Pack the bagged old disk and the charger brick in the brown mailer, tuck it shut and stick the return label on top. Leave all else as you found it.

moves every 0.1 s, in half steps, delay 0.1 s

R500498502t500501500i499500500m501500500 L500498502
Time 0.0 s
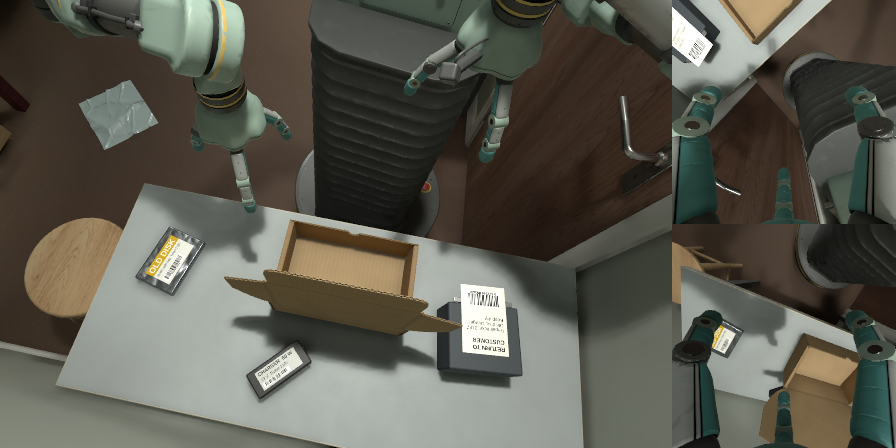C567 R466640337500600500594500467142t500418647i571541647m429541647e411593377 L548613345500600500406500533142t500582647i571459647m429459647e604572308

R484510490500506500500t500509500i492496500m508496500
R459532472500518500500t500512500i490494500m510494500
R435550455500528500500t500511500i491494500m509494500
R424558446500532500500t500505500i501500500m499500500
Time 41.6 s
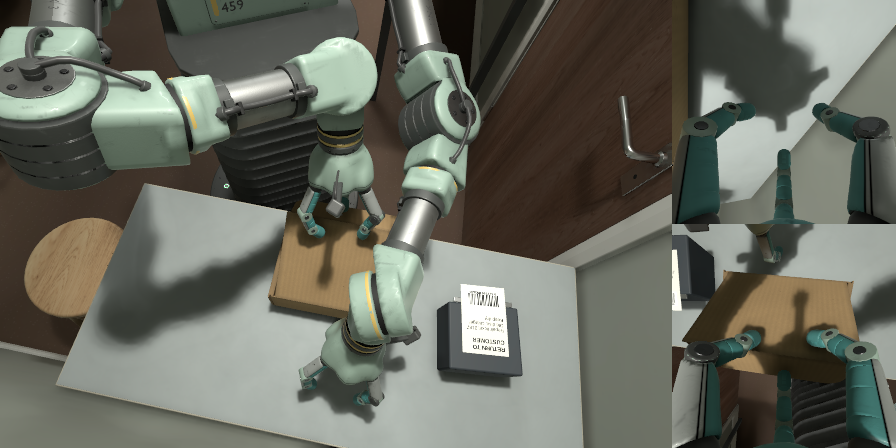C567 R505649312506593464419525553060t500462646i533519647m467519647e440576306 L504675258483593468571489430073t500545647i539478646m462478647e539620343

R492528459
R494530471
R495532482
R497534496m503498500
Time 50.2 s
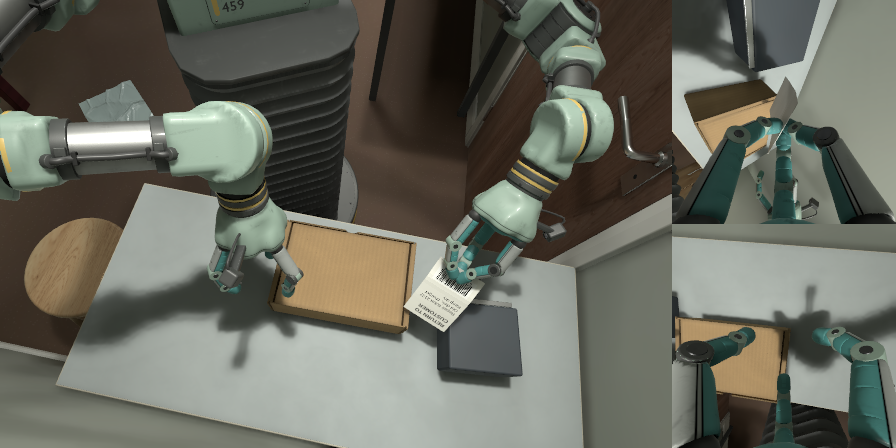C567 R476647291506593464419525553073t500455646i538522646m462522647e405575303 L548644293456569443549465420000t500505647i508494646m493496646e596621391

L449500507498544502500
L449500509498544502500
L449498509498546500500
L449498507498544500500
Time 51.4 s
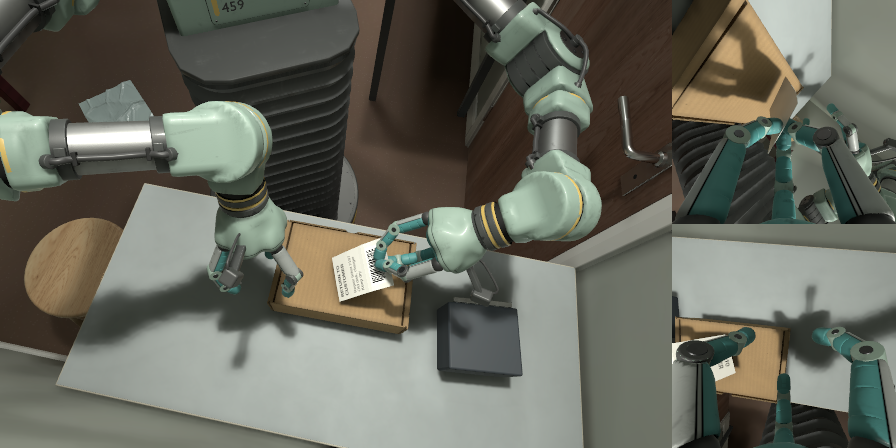C567 R476647291506593464419525552073t500455646i538522646m462522647e405575303 L520645297424565494476463410000t500505647i508494646m493496646e583617369

L451500509498542500500
L465498507498530500500
hold
hold
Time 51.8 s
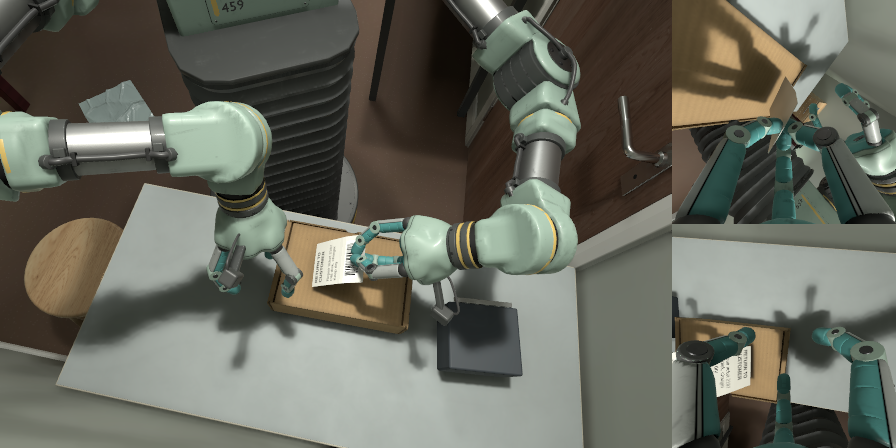C567 R476647291506593464419525553073t500455646i538522646m462522647e405575303 L512646299425565513454462420000t500505647i508494646m493496646e575614360

hold
hold
hold
L500514502
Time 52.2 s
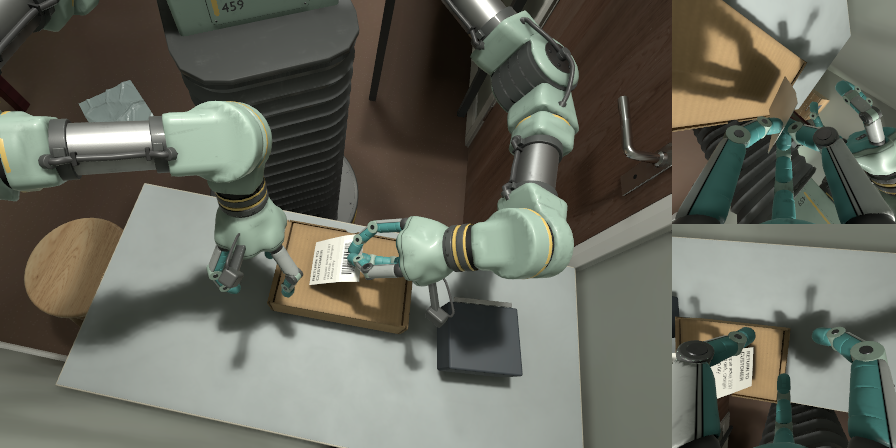C567 R476647291506593464419525552073t500455646i538522646m462522647e405575303 L511646299425565514453462421000t500505647i508494646m493496646e574613359

L502530502
L508540501
R504500501 L514536500
R532516499 L520532499
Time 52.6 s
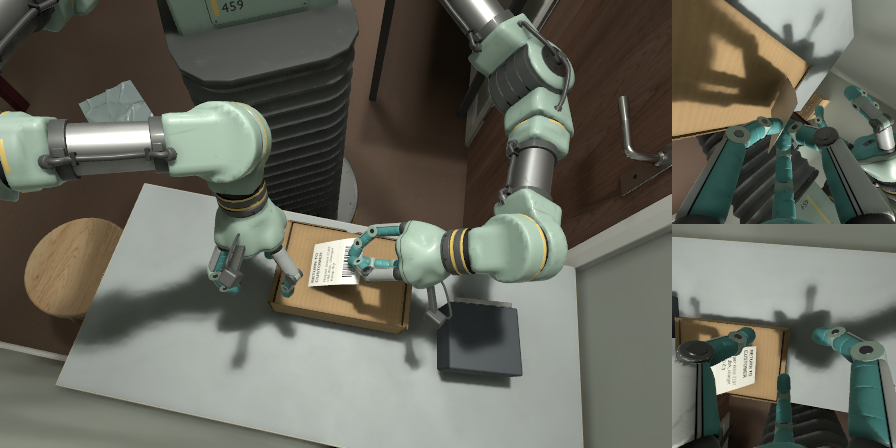C567 R476647291506593464419525552073t500455646i538522646m462522647e405575303 L512650299425565514453462420000t500505647i508494646m493496646e574615359

R564536497 L518530499
R589550497 L516528500
R591552497 L512528500
R574550497 L510526501
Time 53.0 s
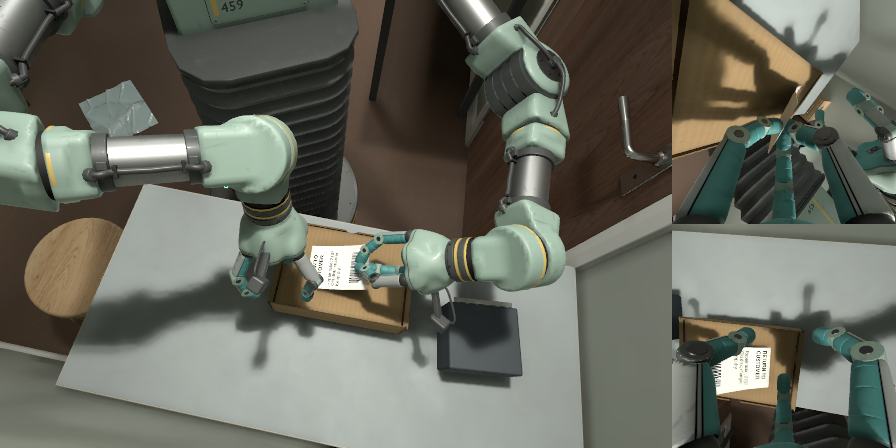C567 R488654290506593464419525553073t500455646i538522646m462522647e419581302 L516657298425564514453462420000t500505647i508494646m493496646e573618360

R552548498 L506524501
R526546500 L502516502
R510544503
R500528502
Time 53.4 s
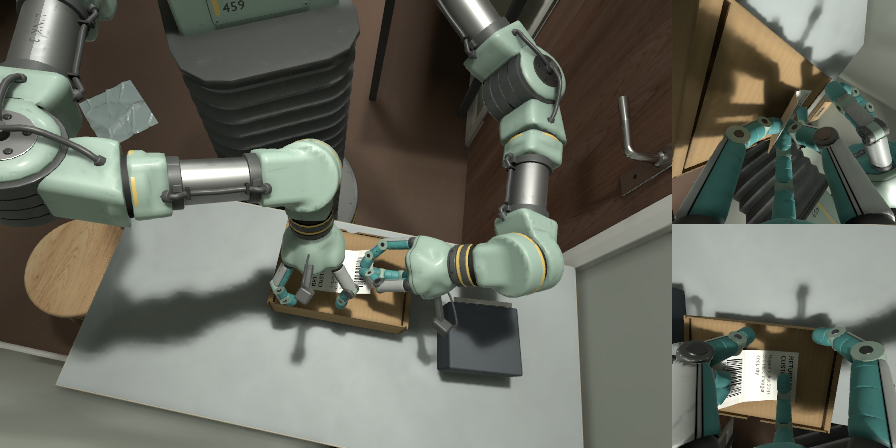C567 R497662290505593464419525553073t500455646i538522646m462522647e426586302 L517661298425564514453462420000t500505647i508494646m493496646e573619360

Rm497501501 L498498502
Rm494503502
Rm492504503
Rm491505504
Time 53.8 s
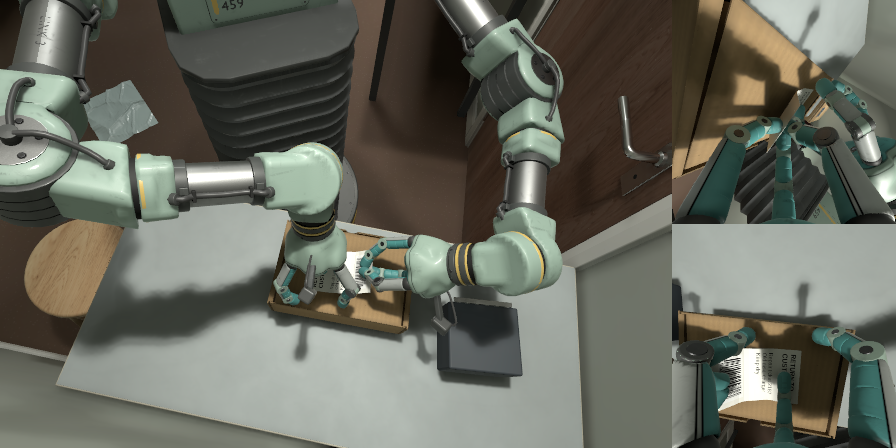C567 R497664291506594465419525553069t500455646i538522646m467519644e427588302 L517661298425565513453462421000t500505647i508494647m493495646e572619360

R495512497m489505504
Rm488505505
Rm487506505
Rm486507505 L498498500
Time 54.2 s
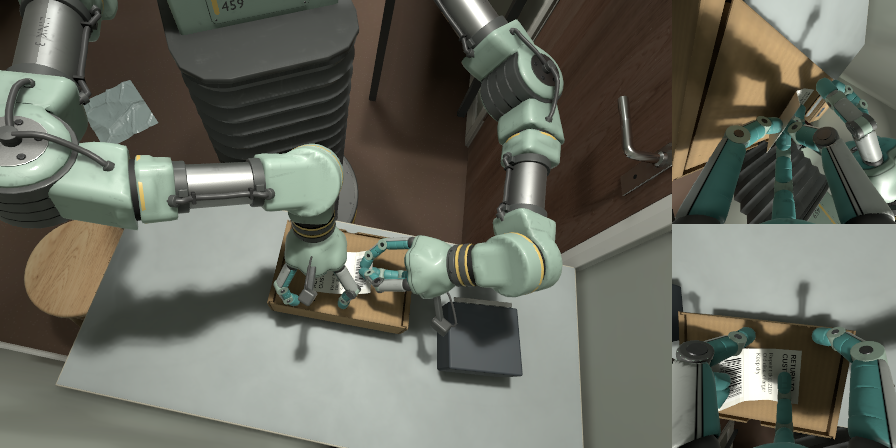C567 R497664291506594466419525553069t500455646i538522646m467520644e427588302 L517661298425565513453462421000t500505647i508494647m493495646e572619360

Rm484507504
Rm483508504
Rm482508504
Rm481508504
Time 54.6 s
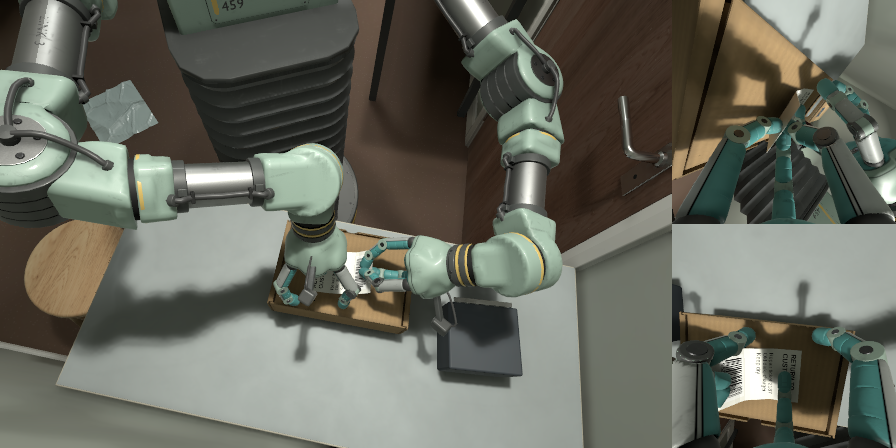C567 R497664290506594466419525553069t500455646i538522646m467520645e427588302 L517661298425565513453462421000t500505647i508494647m493495646e572619360

Rm480509504
Rm479509503 Lt500496498i496503498m504503498
R496518499m478510503 L502496500t500501500i500501500m501500500
Rm477510502 L512496496t500502500i501499500m499499500
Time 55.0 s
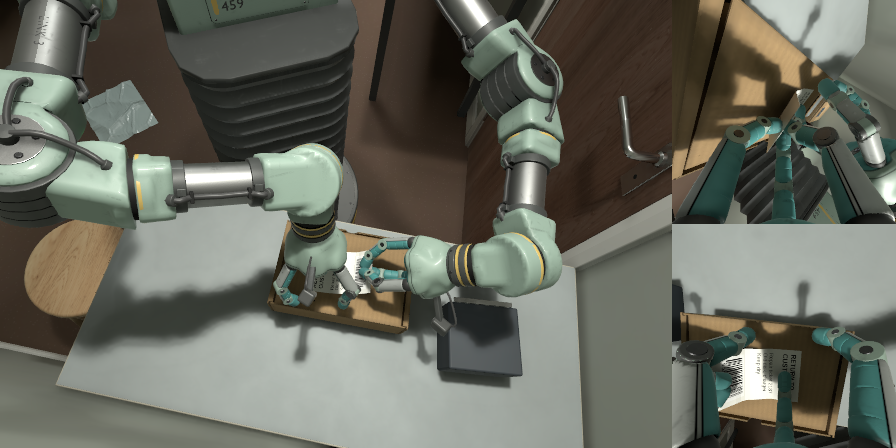C567 R497663290506594466419525553070t500455646i538522646m466520646e427588302 L517661298425565513453462421000t500505647i508494647m493495646e572619360

Rm476510502 L525494494t500503500i503499500m498499500
Rm475511502 L537492493t500503499i503498499m497498499
Rm475511502 L549488491500496500500t500509500i506497499m493496500
R498514502m477515501 L561474491500488498500t500512500i509496498m491496500
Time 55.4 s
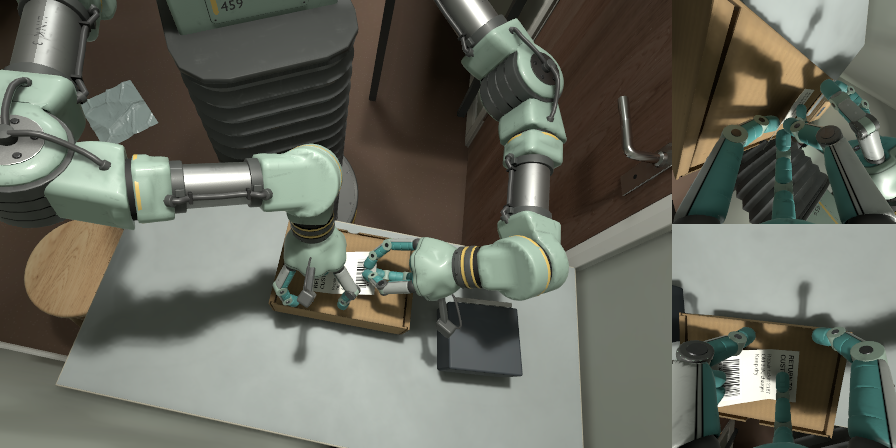C567 R497663290507594466419525553070t500455646i538522646m463517646e427588302 L520661297425564514453462421006t500508647i512492648m491494646e572618359

R498508502m481519501 L572452492500476498500i509496497m493497500
R510504501m484522501 L579432490500464498500i507497497
R530506498m488521501 L584422492502458498500t500510500i512494497m491495501
R548508497m489519500 L576422493502458498500t500518500i520489498m484491501
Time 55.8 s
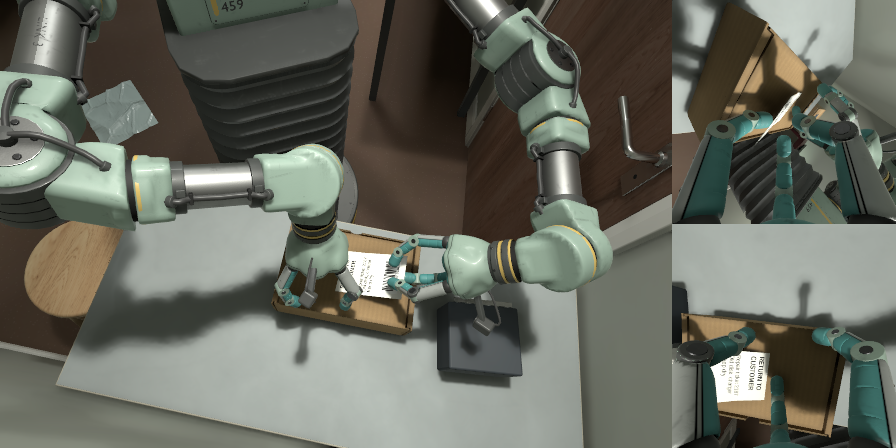C567 R499662289507594466419526553076t500455646i538522646m455520647e429588302 L533653295424565502466462414028t500520647i522487645m483490646e581613365

R558510496m488513500 L576422493502458498500i519489498
R564512495m486508500 L560438493502466498500i515491499
R566512494m484500501 L536464495500478500500
R566512494m485496501 L512488498500492500500i503498501
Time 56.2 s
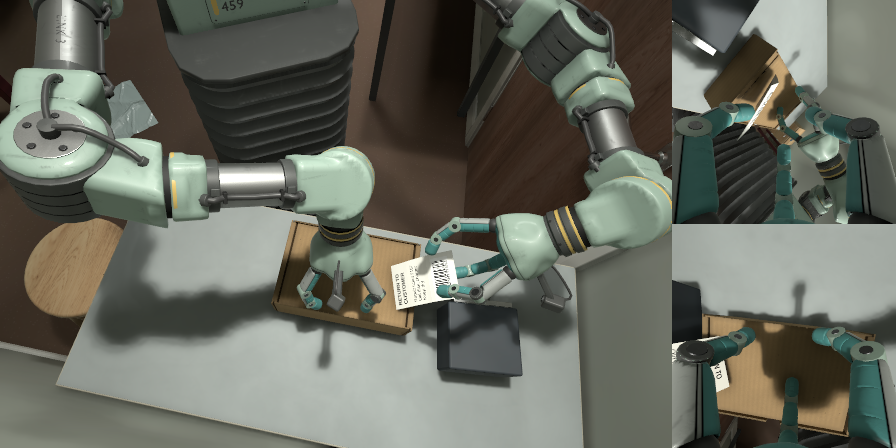C567 R508662289506594466419524553079t500455646i538522646m461537647e437588304 L545641293426566486485463408064t500537647i541477644m469482647e587609371

R566512492m485492501 Li500500502
R554512494m486490501 L498498500i497502502
R532510497m487489501 Li495503502
R512510498m488490501 Li494504502
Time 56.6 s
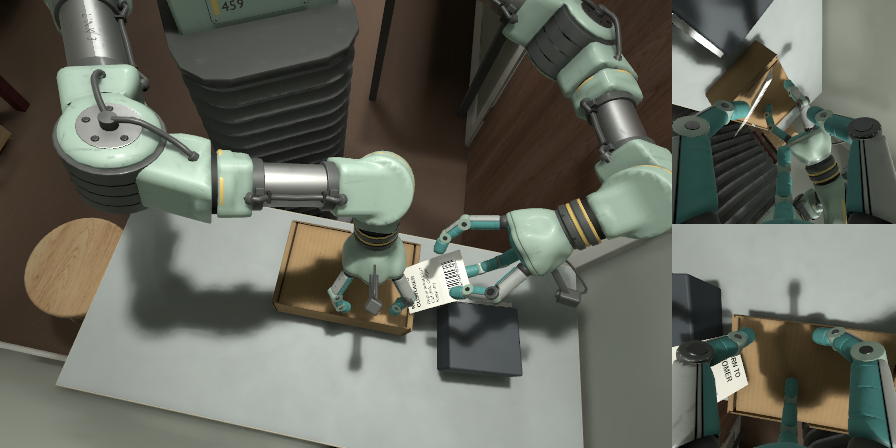C567 R519662288505594466418523553078t500455646i538522646m460534646e448589307 L547640292427566483488463408067t500538647i544475645m468481647e588609372

Rm489490501 Li494504501
Rm492492502 Li494503501
Rm492491501 Li495502500
R500502498m493491501 Lt500505500i501499500m496497500
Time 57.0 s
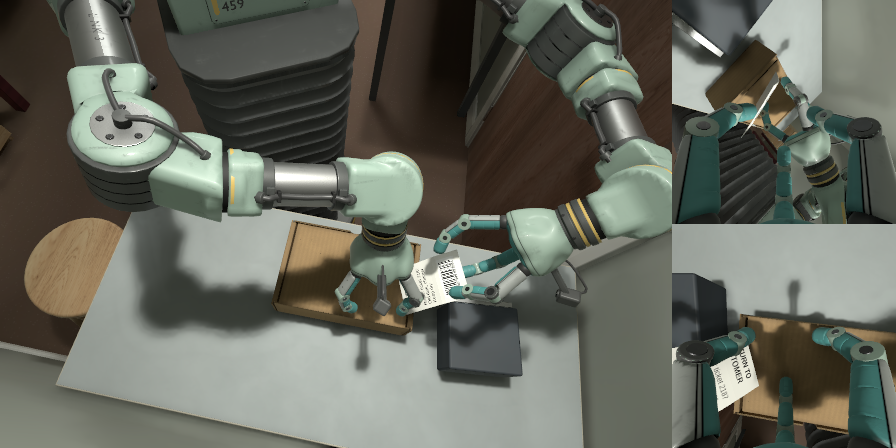C567 R521663288505594466418524553077t500455646i538522646m458527647e449590308 L547640292427566483488463408062t500538647i537479647m468481647e588609373

R498474498m494492501 L498490500t500513500i511493500m488493500
R490442501t500495500i505503500m490497501 L498480500t500521500i522487499m482489500
R469416511t500486500i513507500m490507499 L496470503t500525499i530482497m478487499
R444412520t500479500i519510500m489514499 L495466505t500522500i534481494m478487499
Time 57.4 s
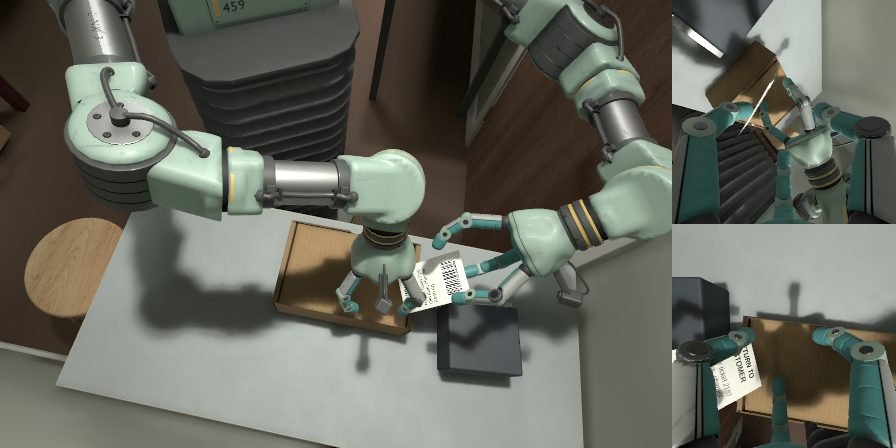C567 R520657287506593465419525552083t500452646i540524647m450519648e447584307 L547638292427566483488464408094t500554647i550471647m454473648e589607372

R423418527t500478500i522512500m487517499 L493466505t500514500i527485493
R414424531 L494468503t500510500i517490494
R412428531t500490500 L496472503i507496497m497499500
R412428531 L498472502t500502500i500500501
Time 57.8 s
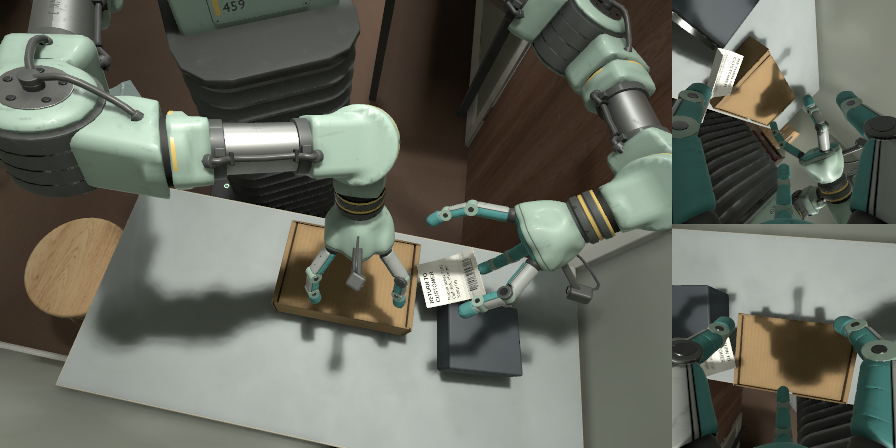C567 R507643292506593464419526552129t500428647i563536647m436536647e433573305 L547633292427566483488463408142t500575647i582453640m436463647e589605372

R412428531t500497500 L498480502t500499500i495503503
R417430530t500501500 Li492505504
R441452523t500501500 L496496503i490506504
Li491505503
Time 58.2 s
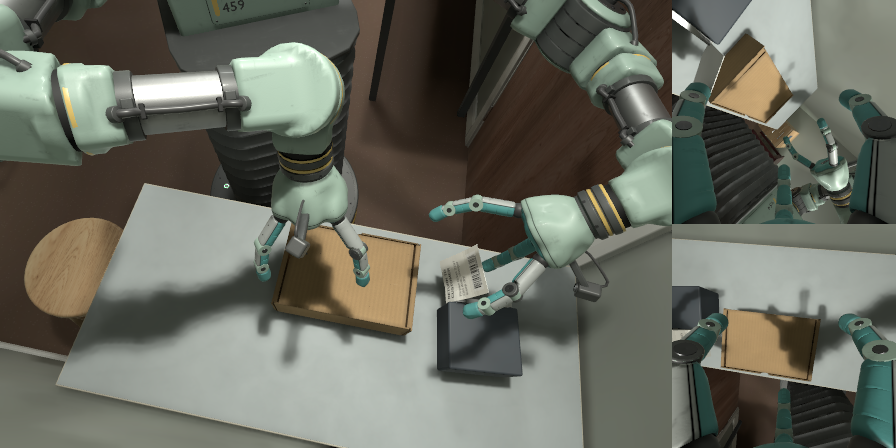C567 R494632296506593464419526552133t500425647i564537647m436537647e422565305 L547630292427566483488464408142t500575647i578455643m435463647e589603372

Li492505503
R500498500 Li494504502
Li495503501
hold
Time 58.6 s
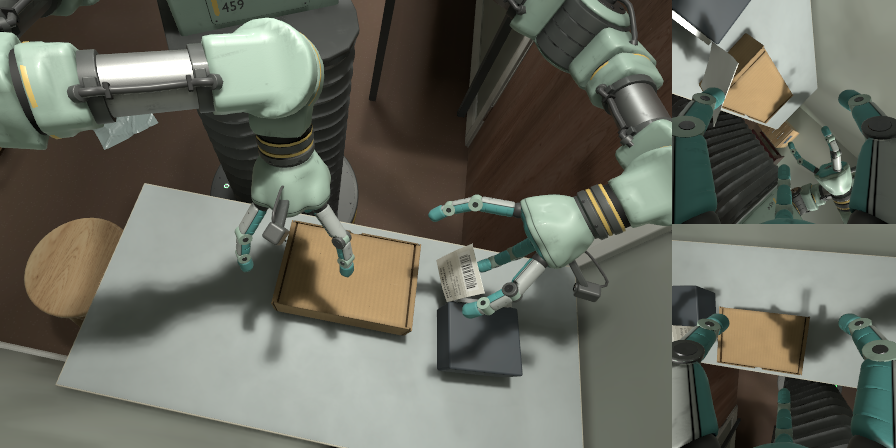C567 R490629298506593464419525552133t500425647i564537647m436537647e418563306 L547630292427566483488464408135t500574647i568461646m435463647e589603372

hold
hold
L495496505i501499500
hold
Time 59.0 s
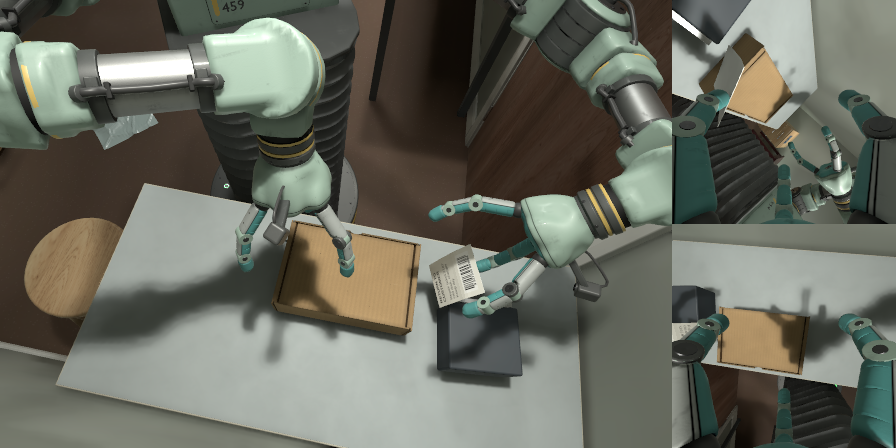C567 R490629298506593464419525553133t500425647i564537647m436537647e419563306 L547630292427566483488463408133t500574647i564463647m435463647e589603372

Li502499500
Li501499500
Li501499500
hold
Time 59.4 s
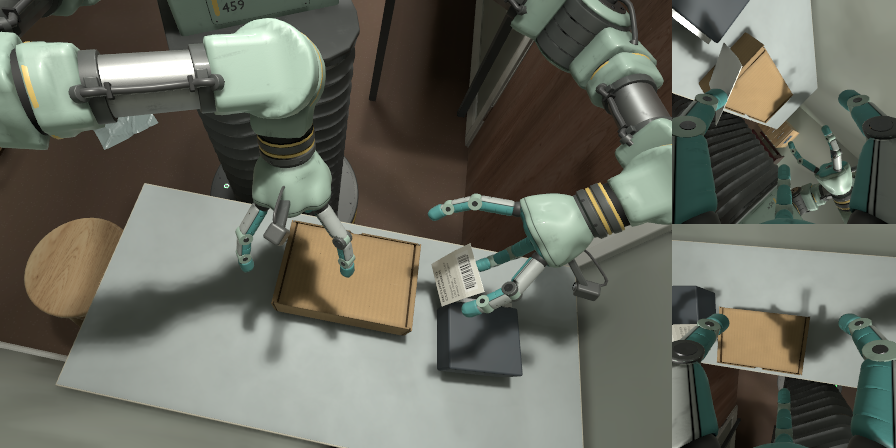C567 R490629298506593464419525552133t500425647i564537647m436537647e419563306 L546630293427566483488463408134t500574647i566462647m435463647e589603372

hold
hold
hold
hold
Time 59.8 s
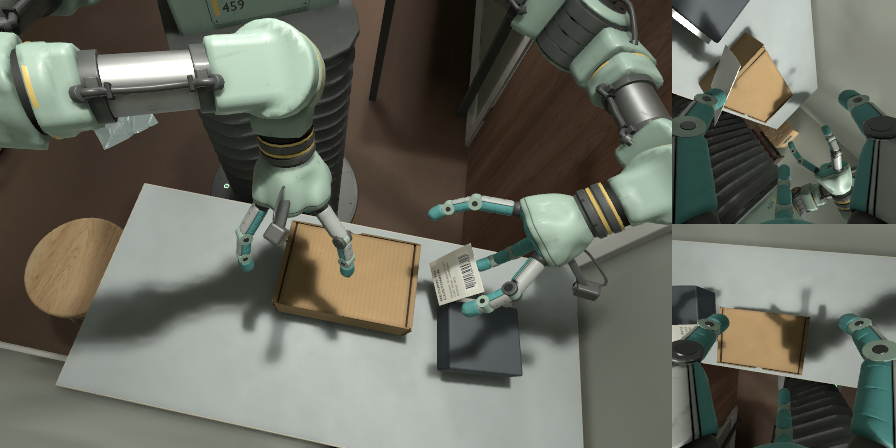C567 R490629298506593464419525552133t500425647i564537647m436537647e419563306 L546630293427566483488463408135t500574647i567461647m435463647e589603372

R485516496t500502500i499500500m501499500 L496474503
R474534490t500510500i492495500m508495500 L490454503500502502500
R463546483t500512500i490494500m510494500 L475452506499506508500
R461548483i490495500m510494500 L455470509498510514500
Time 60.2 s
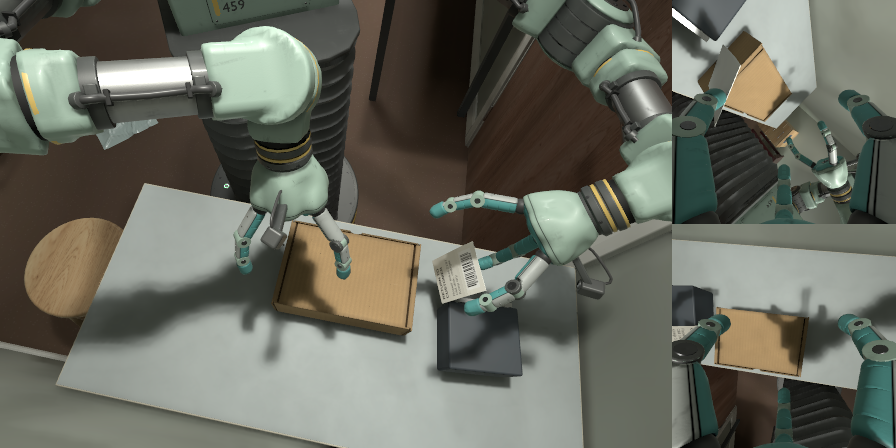C567 R489632297506593464419525553127t500429647i562536647m438536647e417565305 L546626293426566483488463408135t500574647i567461647m435463647e589602372

R463548483t500506500i490495500m510494500 L437492513497516523500
R465548485t500504500i490494500m510494500 L425504515496520527500
R465548483t500505500i490494500m510494500 L421510515496520529500
R467544485t500507500i490494500m510494500 L419510516496520529500
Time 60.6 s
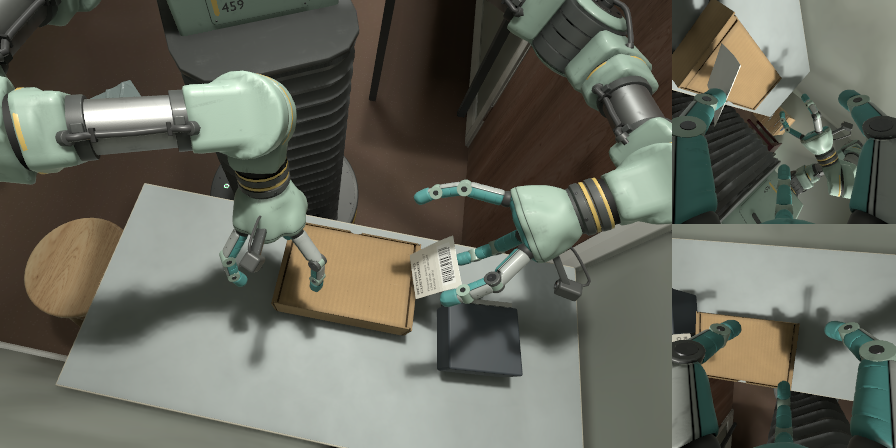C567 R482641293506593464419525553100t500439647i549529647m451528647e411571303 L537623294418556489485460409135t500574647i567461647m435463647e587605370

R476530489t500508500i496498500m504498500 L420510518496520529500
R488512498t500508500i496498500m504498500 L418510518496522529500
Rt500508500i497498500m503499500 L420512518496520529500i500501501e456556472
Rt500498500m503498500 L425510515498520527500
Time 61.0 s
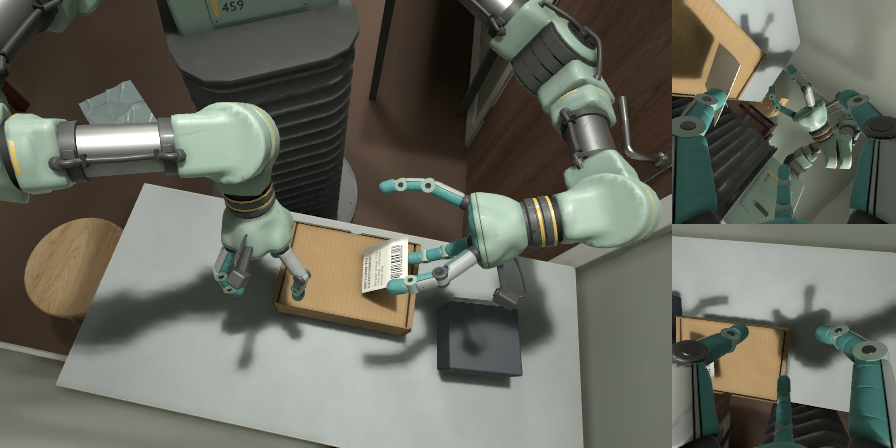C567 R478647291506593464419525552081t500449647i541524647m459523647e407576303 L520625298408538501480454413135t500574647i567461647m435463647e581616366

Rt500502500i492495499m508496499 L447508512499514520500
Rt500504500i499499500m501499500 Li499500500
Rt500504500i497499500m502499500
Rt500504500i503502500m497501500
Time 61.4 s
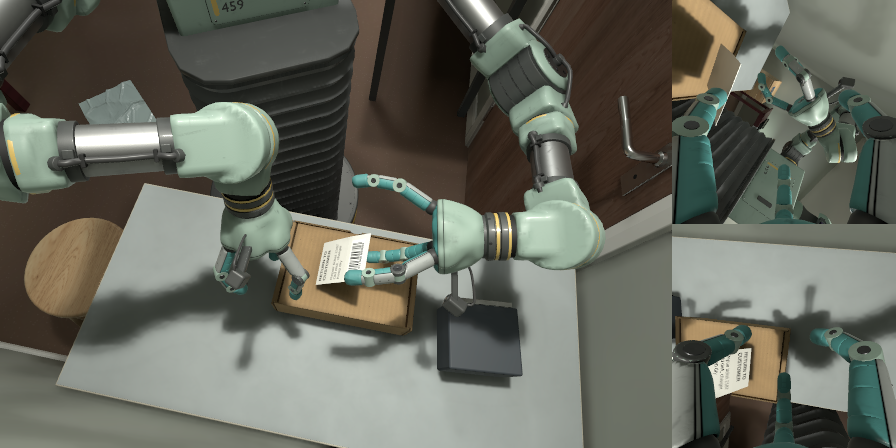C567 R478647291506593464419525552071t500452647i536521646m464521646e407576303 L512627299404528508479452415135t500574647i567462647m435463647e577621364

Rt500502500m498501500 Li500500499
hold
hold
hold
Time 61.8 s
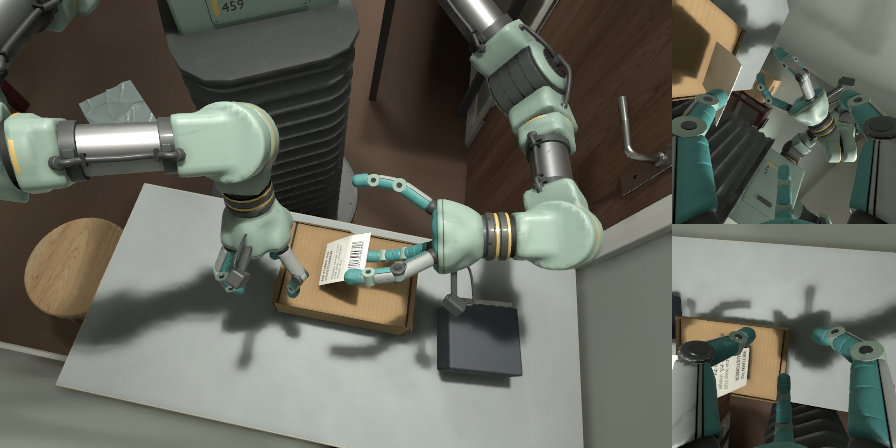C567 R478647291506593464419525552072t500455647i538522647m462522647e407576303 L512627299404528508479451415134t500574647i566462647m435463647e577621364

L500498502
Li501499500
hold
hold
